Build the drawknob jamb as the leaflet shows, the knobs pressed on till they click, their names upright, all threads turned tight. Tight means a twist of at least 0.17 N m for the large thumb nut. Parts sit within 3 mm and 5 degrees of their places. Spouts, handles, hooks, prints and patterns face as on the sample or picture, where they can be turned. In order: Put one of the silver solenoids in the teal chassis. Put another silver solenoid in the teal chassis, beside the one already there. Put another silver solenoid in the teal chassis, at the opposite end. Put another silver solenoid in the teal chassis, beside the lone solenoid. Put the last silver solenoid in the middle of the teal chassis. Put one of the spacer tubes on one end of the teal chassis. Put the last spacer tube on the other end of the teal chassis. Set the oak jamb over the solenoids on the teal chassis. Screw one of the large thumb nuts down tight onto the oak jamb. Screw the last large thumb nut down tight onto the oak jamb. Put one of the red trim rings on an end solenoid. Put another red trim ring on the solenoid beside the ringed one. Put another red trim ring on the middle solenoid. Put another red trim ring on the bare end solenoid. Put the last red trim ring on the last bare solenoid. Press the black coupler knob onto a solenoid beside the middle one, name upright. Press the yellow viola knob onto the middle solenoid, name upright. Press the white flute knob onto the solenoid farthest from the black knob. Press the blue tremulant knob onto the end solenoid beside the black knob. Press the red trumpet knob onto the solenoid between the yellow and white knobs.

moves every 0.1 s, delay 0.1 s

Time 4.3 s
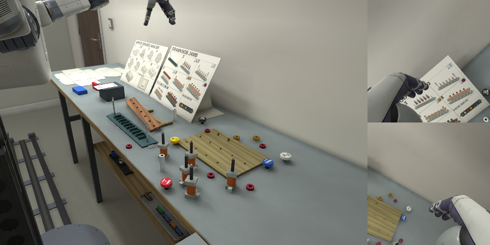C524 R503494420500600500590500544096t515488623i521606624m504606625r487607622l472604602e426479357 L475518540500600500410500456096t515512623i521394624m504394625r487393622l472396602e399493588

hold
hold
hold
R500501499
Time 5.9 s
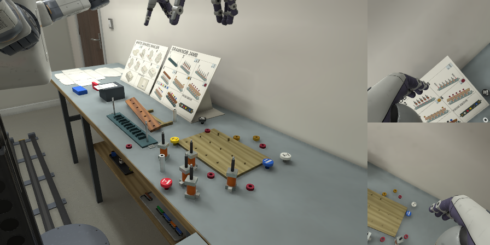C524 R508508405493599510588501548096t515488623i521606624m504606625r487607622l472604602e424491351 L476518539500600500410500456096t515512623i521394624m504394625r487393622l472396602e399493588

R509534488506495502500e503521496
R510537491506494502500e505524497
R510538494506493502500e505524498
R510539498505492502500e508523500
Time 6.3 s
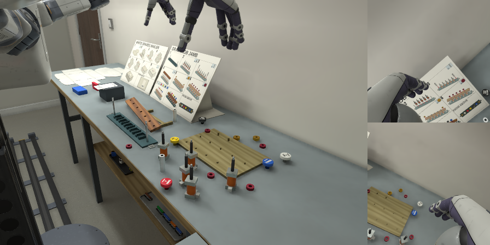C524 R512523400489598518583500555096t515488623i521606624m504606625r487607622l472604602e425501349 L476518539500600500410500456096t515512623i521394624m504394625r487393622l472396602e399493588

R510540502504492501500e511520502
R510540506504491500500e513521503
R511540509504490500500e514519504
R511538513503490500500e516517507
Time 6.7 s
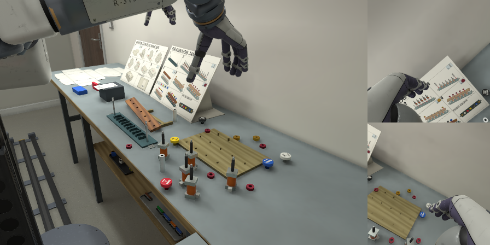C524 R515537400485596522578497563096t515488623i521606624m504606625r487607622l472604602e428508350 L476518539500600500410500456096t515512623i521394624m504394625r487393622l472396602e399493588

R511536515502490499500
R510535517501490498500
R510531517501489497500e518512510
R510528517500489497500
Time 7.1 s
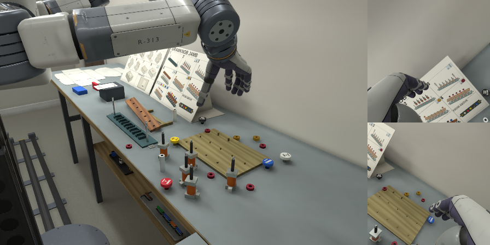C524 R519551406483596523568494573096t515488623i521606624m504606625r487607622l472604602e435514353 L476518539500600500410500456096t515512623i521394624m504394625r487393622l472396602e399493588

R510525517499489496500e518501512 Le500499500
R510524516497490496500e517496512 Le500500499
R511520514497490495500e517493511
R512521514496489494500e518493514 Le500500499
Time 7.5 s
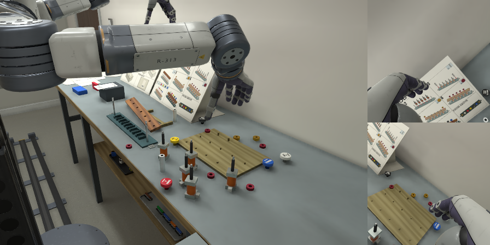C524 R523561412484597520556492582096t515488623i521606624m504606625r487607622l472604602e443516358 L476518539500600500410500456096t515512623i521394624m504394625r487393622l472396602e399493588

R512516511495490494500e516492512
R510512507495492495500e512492510 Le500500500
R509509504495493495500e510492510
R509506501495494495500e509491508 Le499500500
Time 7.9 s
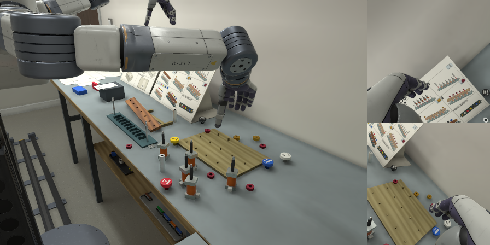C524 R528567416489599513546493589096t515488623i521606624m504606625r487607622l472604602e448513362 L476518540500600500410500456096t515512623i521394624m504394625r487393622l472396602e399493588

R509504500495495495500e508491508
R508503499495495495500e507491507
R507502499496496496500e505490506
R506502498496496496500e505493505
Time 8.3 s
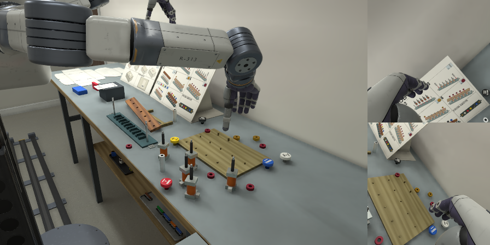C524 R532569416496600505538497593096t515488623i521606624m504606625r487607622l472604602e452509366 L476518540500600500410500456096t515512623i521394624m504394625r487393622l472396602e399492588

R506500497497497497500e503495504
R505499497497498497500e503496503
R504500498498499498500e501496502
R502500499499499499500e502497502
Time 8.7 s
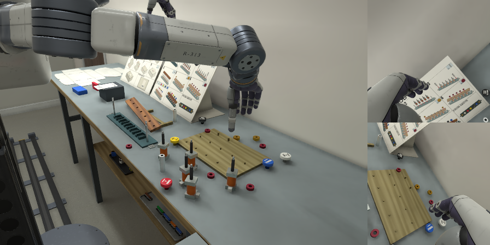C524 R534569415499600501534499594096t515488623i521606624m504606625r487607622l472604602e452508367 L476518540500600500410500456096t515512623i521394624m504394625r487393622l472396602e399493588

hold
hold
hold
hold
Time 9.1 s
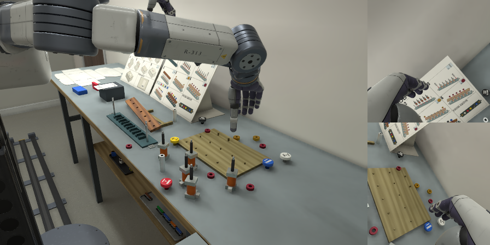C524 R534569414500600500534500594096t515488623i521606624m504606625r487607622l472604602e453507367 L476518539500600500410500456096t515512623i521394624m504394625r487393622l472396602e399493588

hold
Ri501500500r500494501l500499500
Ri502500500m501500500r500467498l502482507
Rm502500500r502438474l505451500
Ri502500500m502500500r502444453l507437475
Rr503467451l505454453
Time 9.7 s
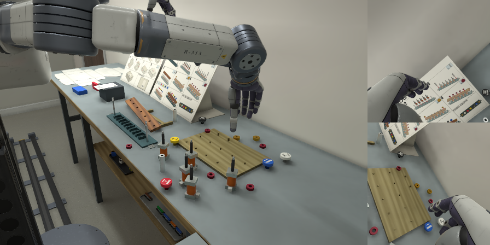C524 R534569414500600500534500594096t515488623i523605624m505606625r487557610l474570608e453507367 L476518540500600500410500456096t515512623i521394624m504394625r487393622l472396602e399493588

Rr502492471l503482460
Rl500499479
Rl501500496
Rt500510501i500486501m500489500r500501496l501501496 L497500504
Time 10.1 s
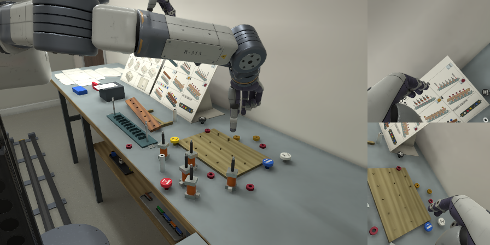C524 R534569414500600500534500594096t515488623i524605624m506606625r490539570l478538562e453507367 L476518540500600500410500456096t515512623i521394624m504394625r487393622l472396602e399493588

R500501500t500512501i500485501m500488500 L491500512500502500500
R500503500t500513501i500487500m500488500l500501498 L483500523500504500500
R499506501t500512500i500489500m500488500e500507499 L475500534500508500500
R499509501t500513500i500488500m500488500 L469500542500512500500
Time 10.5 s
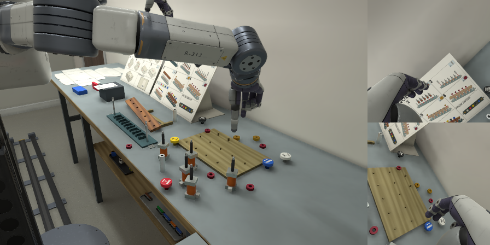C524 R534570414500600500534500594073t515502624i524588625m506592625r490540567l479539560e453508367 L470518547500600500408500461096t515512623i521394624m504394625r487393622l472396602e392495595

R499511501t500512500i500488500m500488500 L466500547500514500500
R500513500t500512500i500495500m500488500 L465500548500515500500
R500514500t500504500i500495500m500495500 L465500548500515500500
R500516500t500503500m500495500 L466500547500515500500
